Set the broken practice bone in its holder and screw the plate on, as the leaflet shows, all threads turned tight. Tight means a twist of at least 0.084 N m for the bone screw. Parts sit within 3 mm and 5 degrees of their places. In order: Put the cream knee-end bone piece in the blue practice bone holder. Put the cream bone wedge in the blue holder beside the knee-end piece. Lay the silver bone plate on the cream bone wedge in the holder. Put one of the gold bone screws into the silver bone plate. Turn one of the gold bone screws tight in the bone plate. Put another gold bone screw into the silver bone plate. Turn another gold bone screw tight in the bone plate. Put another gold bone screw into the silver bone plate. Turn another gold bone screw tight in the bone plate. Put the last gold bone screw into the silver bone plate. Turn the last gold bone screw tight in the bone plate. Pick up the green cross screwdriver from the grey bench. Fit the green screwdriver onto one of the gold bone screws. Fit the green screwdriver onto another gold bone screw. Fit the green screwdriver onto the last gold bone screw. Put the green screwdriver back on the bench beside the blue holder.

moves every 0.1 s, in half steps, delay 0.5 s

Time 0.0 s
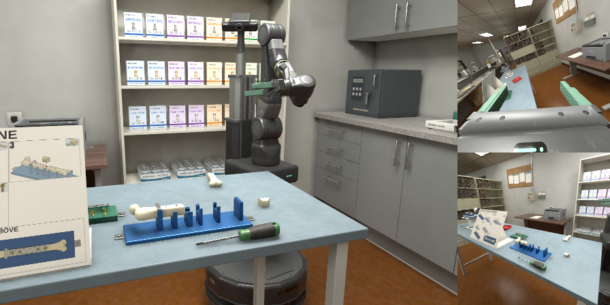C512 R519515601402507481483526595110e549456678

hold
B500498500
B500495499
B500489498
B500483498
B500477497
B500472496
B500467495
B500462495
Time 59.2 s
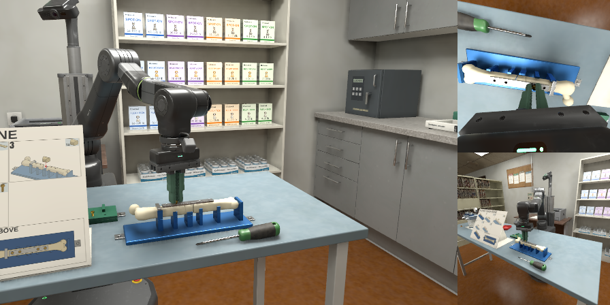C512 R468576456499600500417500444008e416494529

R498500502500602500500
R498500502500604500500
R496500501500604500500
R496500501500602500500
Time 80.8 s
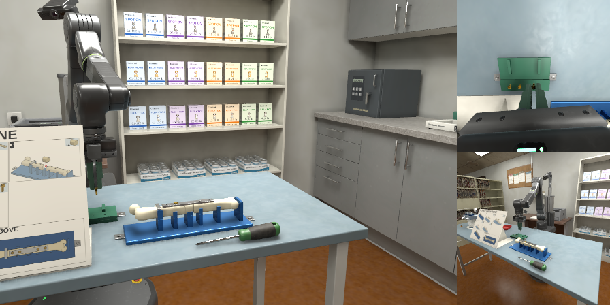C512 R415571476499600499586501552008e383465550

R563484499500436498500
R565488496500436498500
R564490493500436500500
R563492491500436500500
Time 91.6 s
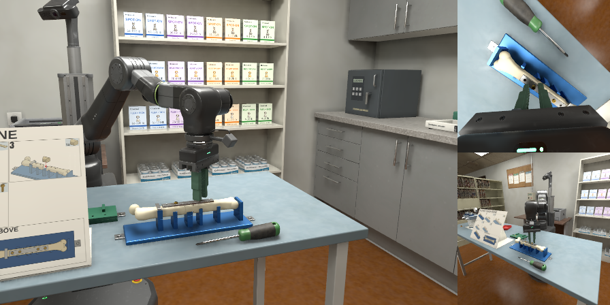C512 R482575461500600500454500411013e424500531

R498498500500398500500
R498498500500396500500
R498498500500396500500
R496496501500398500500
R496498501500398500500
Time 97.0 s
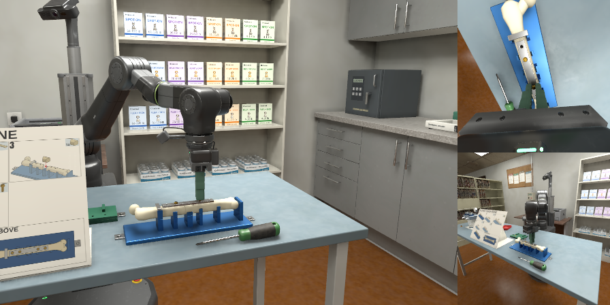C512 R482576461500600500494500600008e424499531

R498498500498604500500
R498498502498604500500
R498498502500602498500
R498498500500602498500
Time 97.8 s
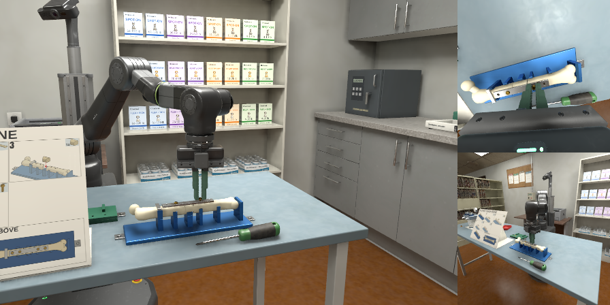C512 R482576461499600500600501507008e424500531

R498498500500602500500
R498498500500604500500
R498498500498604500500
R498498500498602500500
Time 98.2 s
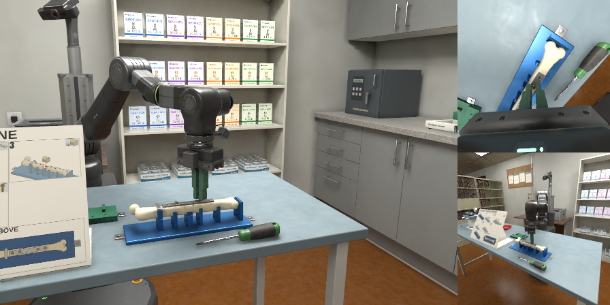C512 R482576461500600500569500427008e424500531

R498498500500596500510
R498498500500560498506
hold
hold
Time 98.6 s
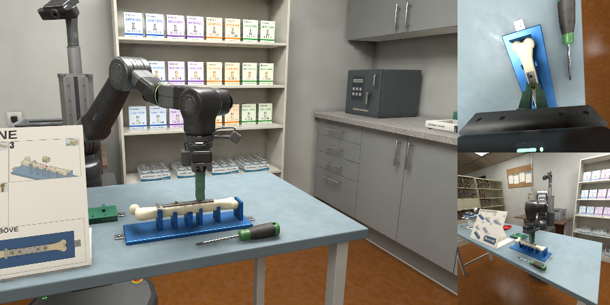C512 R482576461499600500498500400008e424500531

R497498503500500500500
hold
hold
R498498500
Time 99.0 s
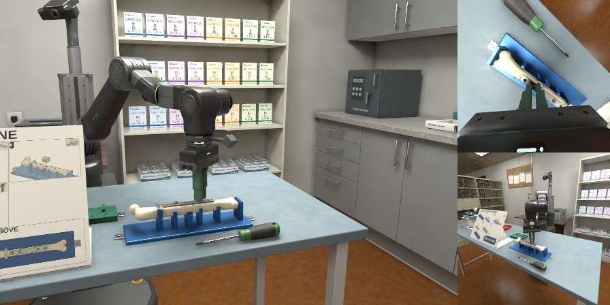C512 R482576461500600500454500411008e424500531

hold
hold
hold
R498498500500456500500
R498498500500414500500
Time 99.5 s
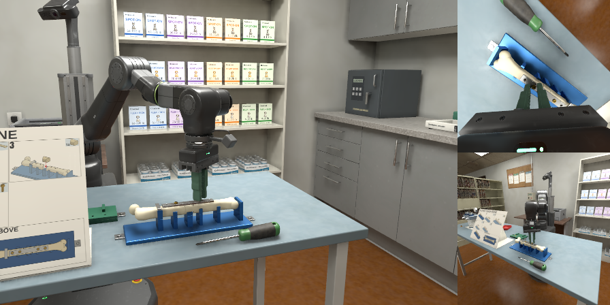C512 R482576461500600500453500411014e424500531

R498498502500398500500
R497498503500398500500
R496498501500398500500
R498498500500396500500
R498498500500396500500
R498498502500398500500
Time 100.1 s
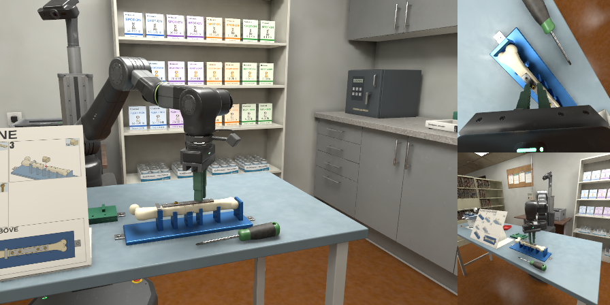C512 R482576461500600500493500400014e424500531

R496496501500398500500
R496496501500396500500
R498498500500396500500
R498498502500398500500
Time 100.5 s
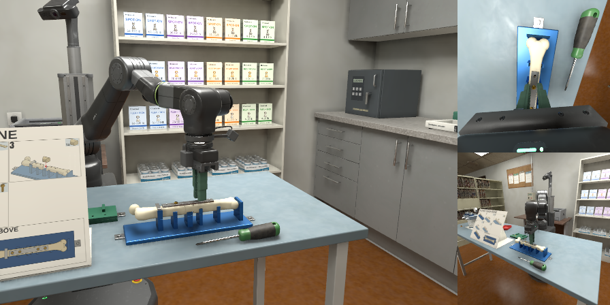C512 R482576461499600500566500425014e424500531

R498498502500398500500
R496498501500398500500
R498498500500396500500
R498498500500396500500
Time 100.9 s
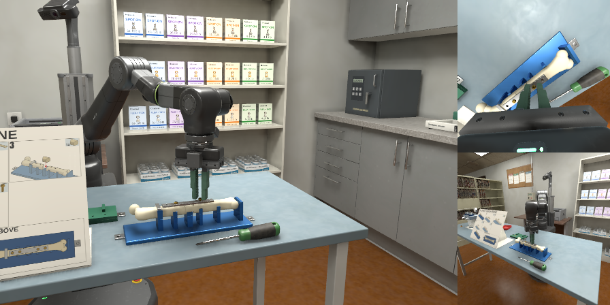C512 R482576461500600500600500493014e424500531

R498498502500398500500
R496498501500398500500
R496498501500396500500
R498498500500396500500
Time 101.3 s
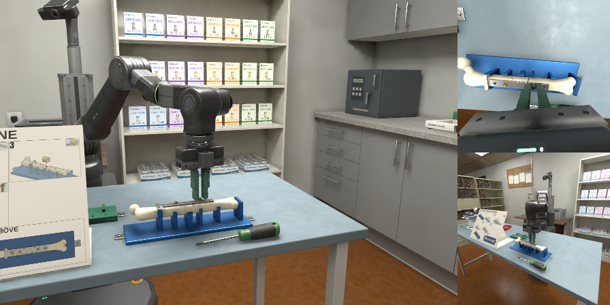C512 R482576461500600499576500565014e424499531

R498498502500398500500
R498498502500398500500
R496498501500398500500
R496498501500398500500
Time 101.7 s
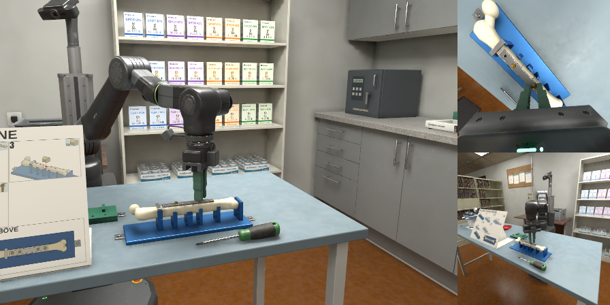C512 R482576461500600500508500600014e424499531

R498498500500396500500
R498498502498396500500
R498498502500398500500
R498496500500398500500
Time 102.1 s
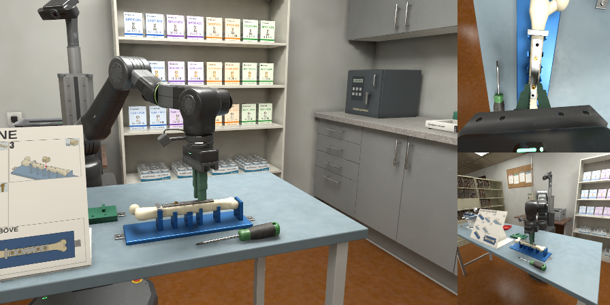C512 R482576461500600500444500583014e424500531

R498498498500396500500
R496498501500404500500
R497498503500440500500
hold
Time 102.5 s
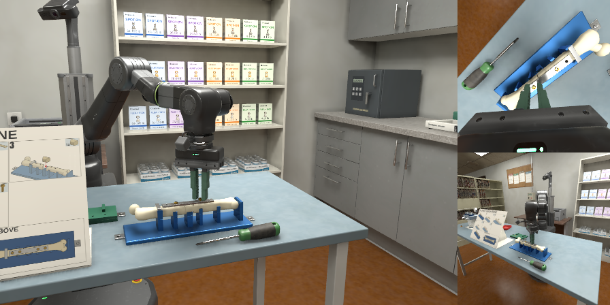C512 R482576461500600500402500519014e424500531

R498498500
R498498500500500498487
hold
hold
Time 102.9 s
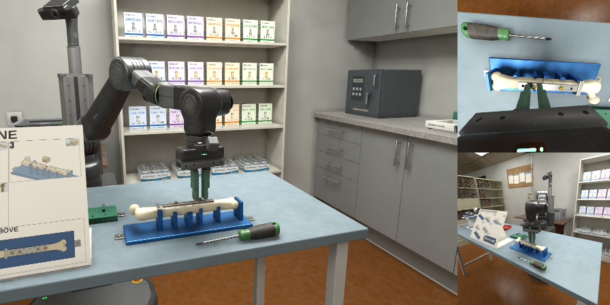C512 R482576461499600500416499446014e424500531

hold
hold
hold
R498498500500544500500
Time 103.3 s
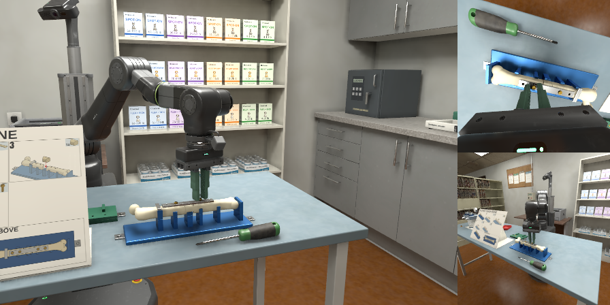C512 R482576461500600500421500438013e424499531

R498498500500588500500
R498498500500602500500
R498498500500602500500
R498498500500602500500
R496498501500602500500
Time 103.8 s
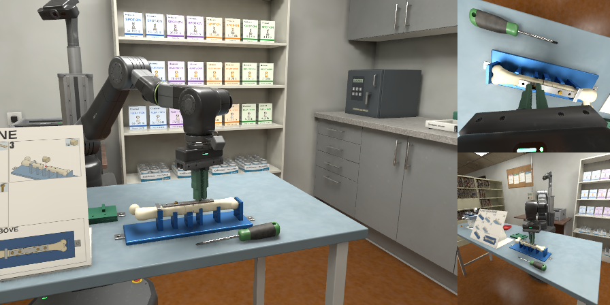C512 R482576461500600500414500449008e424499531

R496498501500604500500
R497498503500604500500
R498498502498602500500
R498498500498602500500
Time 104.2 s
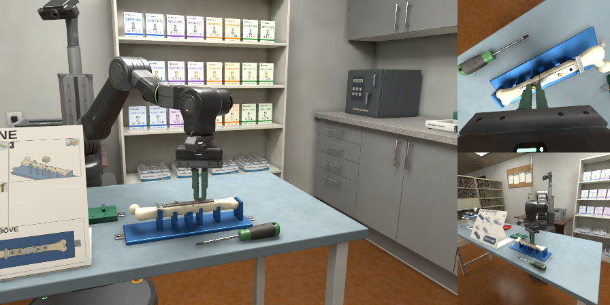C512 R482576461500600500401500514008e424500531

R498498500500604498500
R498498500500604498500
R498498500500602500500
R498498500500602500500
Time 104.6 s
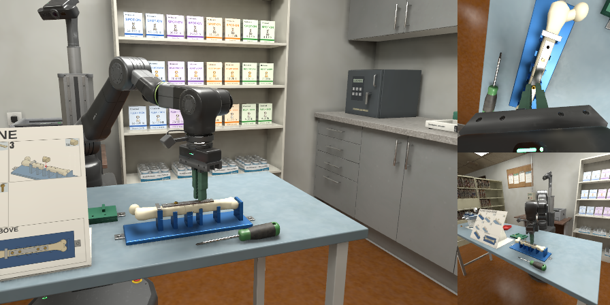C512 R482576461499600500448500585008e424500531

R498498500500604498500
R496498501500604498500
R496498501500602500500
R498498500500602500500
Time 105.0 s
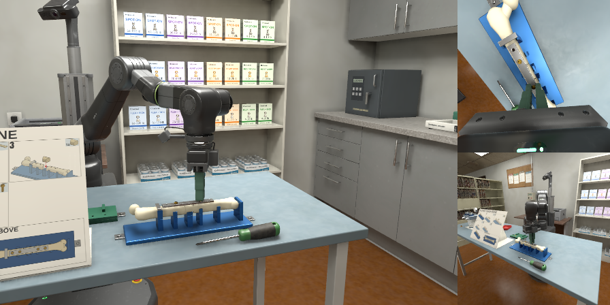C512 R482576461499600500523500597008e424500531

R498498500500604500500
R498498502500604500500
R498498502498602500500
R498498502498602498500
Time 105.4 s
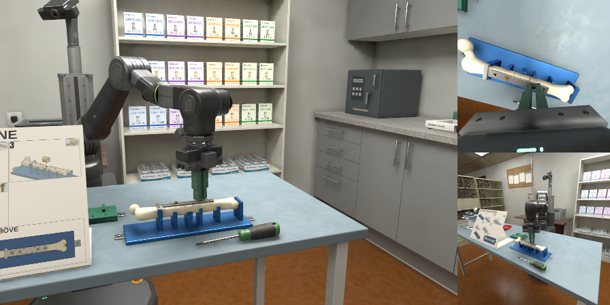C512 R482576461500600500579500561008e424500531

R498498500500602498500
R498498500500604498500
R498498500500604500500
R498498500500602500500
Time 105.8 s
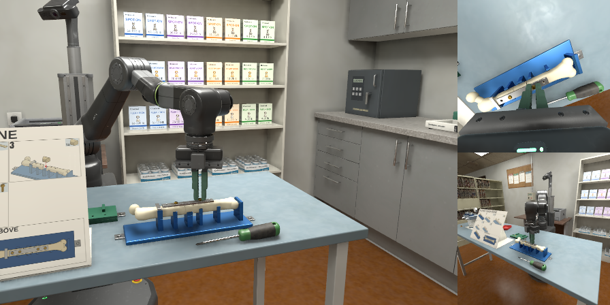C512 R482576461499600500597501478008e424500531

R498498500500602498500
R498498500498604498500
R498498500500604500500
R498498500500596500510
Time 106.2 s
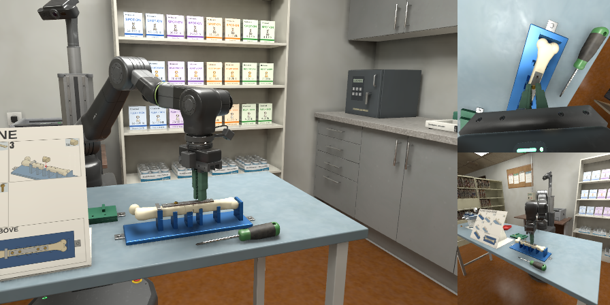C512 R482576461499600500553500415008e424500531

R498498500500558500505
R498498502498520500500
hold
R496498501500500498500
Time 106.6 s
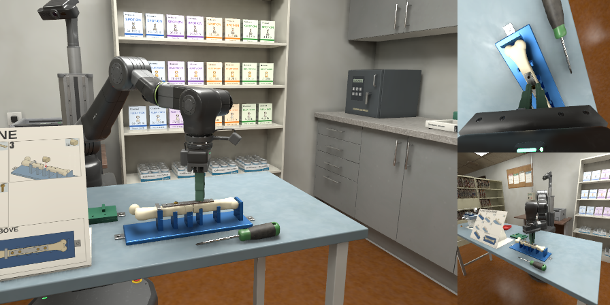C512 R482576461499600500478500402008e424500531

hold
hold
R498498502
hold
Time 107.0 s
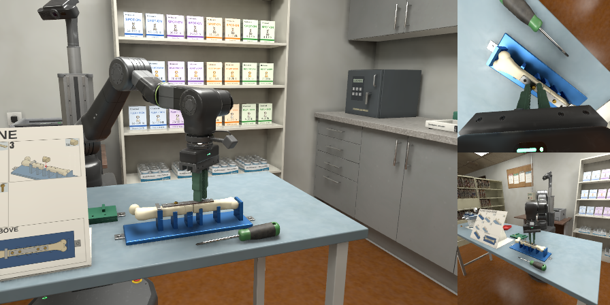C512 R482576461499600500453499412013e424500531

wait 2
R498498500500456500500
R498498500500412500500
R498498502500398500500
R497498503500398500500
